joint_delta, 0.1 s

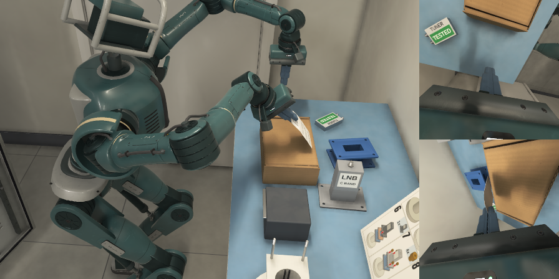R joints 124 29 -108 110 -104 53 -8, 525 -16 173, 66 33 -68, -71 -2 -70, 0. L joints 126 35 -119 80 120 -89 -50, 517 223 143, 0 -1 -100, -100 -4 0, 0. Torso joints 243. Base. Camera 359 -1038 935, -5 76 -64, 100 7 1

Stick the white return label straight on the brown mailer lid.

R490468506469496500505499 L500500500500500500500504 B500500500
